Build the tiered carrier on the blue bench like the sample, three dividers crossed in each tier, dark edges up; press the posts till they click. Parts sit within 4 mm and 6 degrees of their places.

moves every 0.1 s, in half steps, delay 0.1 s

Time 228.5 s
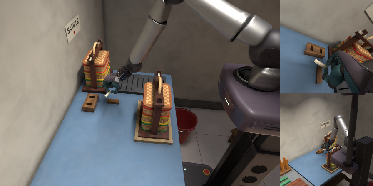C539 R473656438496600501412496548000t518538605i519555608m507544564r491541558l480538554e533525416

R527458447504552501500
R527462445504552501500
R529464442504552501500
R529466442504552501500e482508288
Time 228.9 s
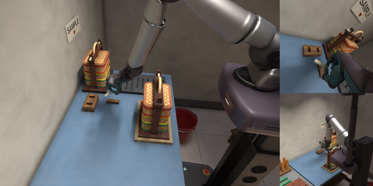C539 R477650430496600504430494571000t518538605i519555608m507544564r491541558l480538554e525519391

R531468442504552501500
R528472449504548501500
R522474452502542502500e535626220
R513474455503536504500
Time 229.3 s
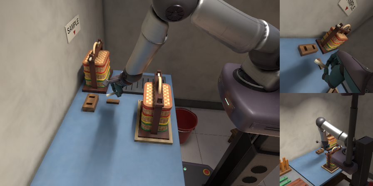C539 R483646422497600507452492587000t518538605i519555608m507544564r491541558l480538554e523521358

R512468449503536504500
R515462447505542503500
R521460446506548501500
R525460447506552501500
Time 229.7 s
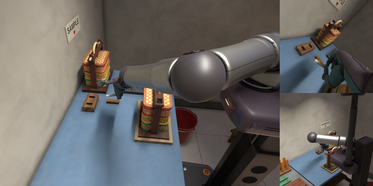C539 R485641413497600509474491596000t518538605i519555608m507544564r491541558l480538554e537552315

R529462446506552501500
R531464446506554501500
R534464448504554499500
R532466448504554499500e534530476
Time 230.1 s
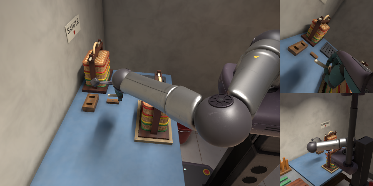C539 R489636405499599512499488599000t518538605i519555608m507544564r491541558l480538554e545561307

R532466450504552499500e526522483
R534466450504552499500
R534466450504552499500
R536466451504552497500
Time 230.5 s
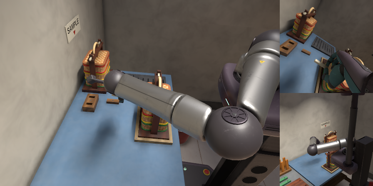C539 R495630396504599514530486594000t518538605i519555608m507544564r491541558l480538554e551565303

R536466451502552498500
R536466451502552498500
R537466453502552498500e496484501
R539466455502552498500e492484503
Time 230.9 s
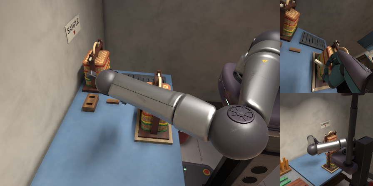C539 R499625389508599514552484584000t518538605i519555608m507544564r491541558l480538554e551563302

R541466456501552496500e489482506
R543468456501554496500e489478506
R543466458501554496500e491482506
R546466462501552496500e491478506
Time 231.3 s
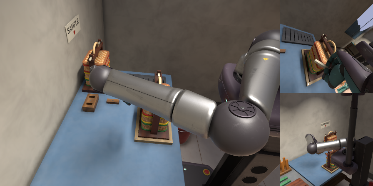C539 R506620381513598512573482565000t518538605i519555608m507544564r491541558l480538554e550561302

R549466465501552496500e489456506
R553468468501552496500e486430511
R556470472501552496500e484408515
R558470474501552496500e483400521
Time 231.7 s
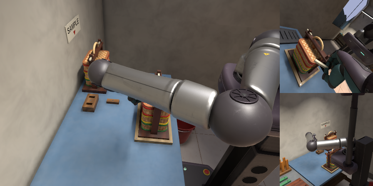C539 R513615375518598509589480542000t518538605i519555608m507544564r491541558l480538554e549555303

R558472474499552496500e486398525
R560476473499552496500e487398531
R558488474499552496500e487412533
R557500476499550496500e490438526
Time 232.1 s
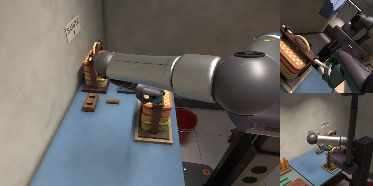C539 R522611371522598503596478515000t518538605i519555608m507544564r491541558l480538554e547539306

R544524482499540496500
R529546491499528496500
R514554498500516498500
R506548501
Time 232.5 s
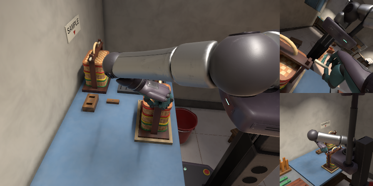C539 R529615368524597499597476495000t518538605i519555608m507544564r491541558l480538554e545533310

R504530501
hold
hold
R502502502
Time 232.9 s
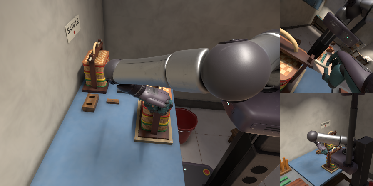C539 R529620367524597498597476493000t518538605i519555608m507544564r491541558l480538554e543536311

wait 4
R503498504
R503500506
hold
hold
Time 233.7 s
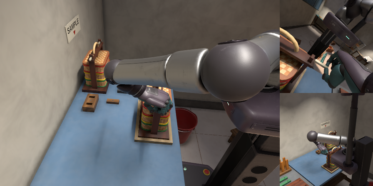C539 R529620368524597498597476493000t518538605i519555608m507544564r491541558l480538554e543536311

hold
R502498502
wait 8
R502504500498502500500
R504508499
R504512499498504500500
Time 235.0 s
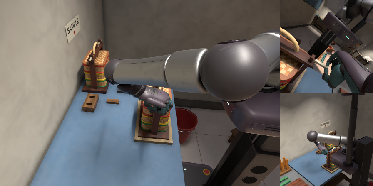C539 R529621368524597497597476492000t518538605i519555608m507544564r491541558l480538554e542537311

R503510504
R503508506
R502504510
R504502510
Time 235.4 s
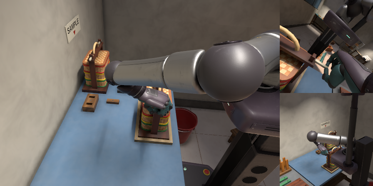C539 R529622368524597497597476491000t518538605i519555608m507544564r491541558l480538554e541537312

R504500511
R504498511
R502498512
R502498512
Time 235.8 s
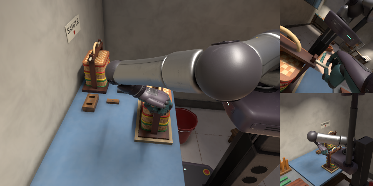C539 R529622369524597497597476491000t518538605i519555608m507544564r491541558l480538554e541537312

R502500510
R503500508
hold
hold
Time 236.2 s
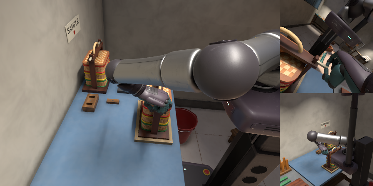C539 R529623370524597497597476491000t518538605i519555608m507544564r491541558l480538554e540538313

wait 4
R502498510
R501498518e493510505
R502498526
R503498528
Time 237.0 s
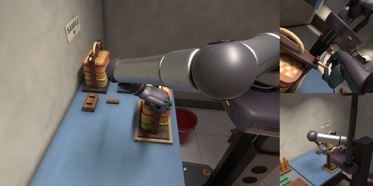C539 R529622372524597497597476491000t518538605i519555608m507544564r491541558l480538554e540538314

R503498528
R503500528
R502500526
R502500524
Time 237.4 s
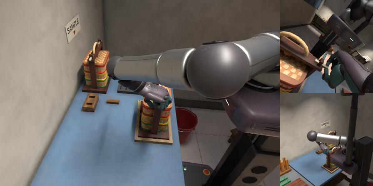C539 R529622376524597497597476491000t518538605i519555608m507544564r491541558l480538554e538539315

hold
hold
hold
hold
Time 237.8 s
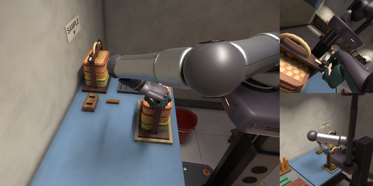C539 R529622378524597497597476491000t518538605i519555608m507544564r491541558l480538554e537539317

hold
hold
hold
hold
hold
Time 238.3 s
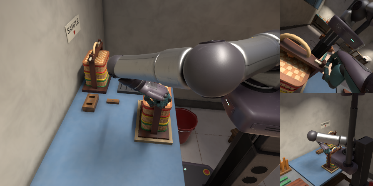C539 R529622378524597497597476491000t517538605i519555608m507544564r491541558l480538554e537539317

hold
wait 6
Rt502509495i502489493l499500500
Rt501503499i501496498l499500500
Rt500499500i500501500l501500500
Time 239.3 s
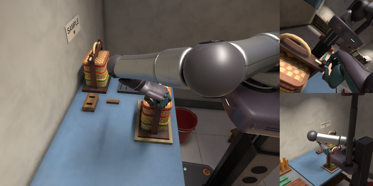C539 R529622378524597497597476491000t518538605i521555608m507544564r491541558l479538554e537539317

Rt499497500i498503500l501500500
Rt500496501i499503499
hold
Rt501497501
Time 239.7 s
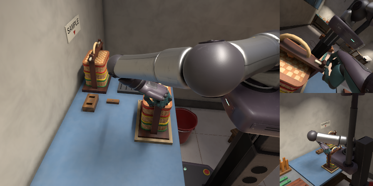C539 R529622378524597497597476491001t517535605i519559608m507544564r491541557l479538554e537539317

hold
hold
R502498500t501497500
R502496498t501497501
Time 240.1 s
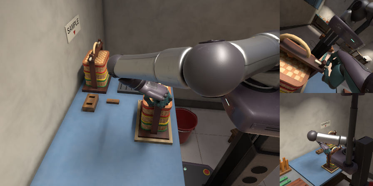C539 R529622378524597497597476491002t517534605i519560608m507544564r491541557l479538554e537539317

hold
hold
Rt500501500i499501500m500500501r500500501
Rt500502500i499502500m500500505r500500503l500500502
Rm500500506r500499504l500501504
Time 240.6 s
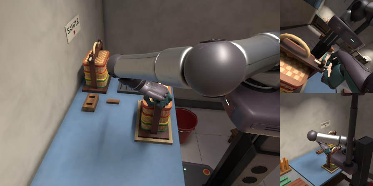C539 R529622378524597497597476491005t518532605i518560608m507544565r491541558l479538554e537539316

Rt500500501m500500506
R502496500t499493501i499506500m500500505r499500502l500501503
R504476499t498483503i498517501m500500502r499500502l500500502
R503450495t498483503i498517503m500500502r500500502
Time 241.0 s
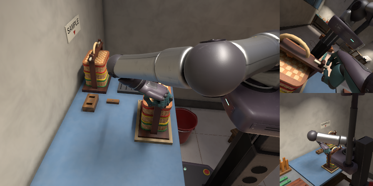C539 R529622378524597497597476491007t517531606i518563608m507543572r490540562l479539558e537539316

R502422487t498488502r500500502e522438496
R502402477t499495501i499504501r500500502e532412499
R501394469r500500502e540408497
R502394467
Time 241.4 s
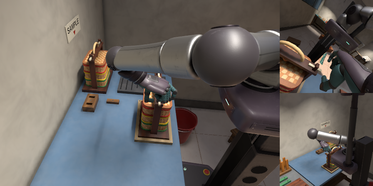C539 R529610375524597497597476491033t515514609i515580611m507543574r490540565l479539559e542527316

R503410469
R502430475
R502456486
hold
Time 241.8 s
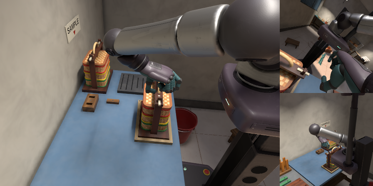C539 R529597371524597497597476491033t515514610i515580610m507543574r490540566l479539559e547519315

hold
hold
hold
hold
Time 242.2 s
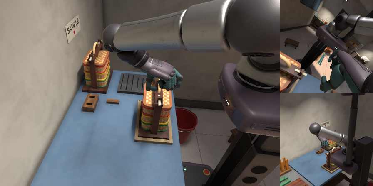C539 R529595370524597497597476491033t515514610i515580610m507543574r490540566l479539559e548518315

hold
hold
hold
hold
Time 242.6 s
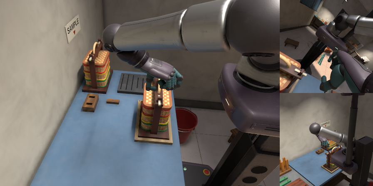C539 R529595370524597497597476491033t515514610i515580610m507543574r490540566l479539559e548518315

hold
hold
hold
hold
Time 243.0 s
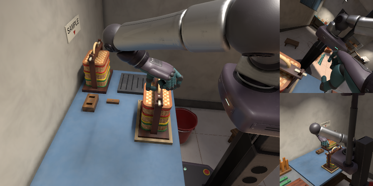C539 R529595370524597497597476491033t515514610i515580610m507543574r490540566l479539559e548518315

done
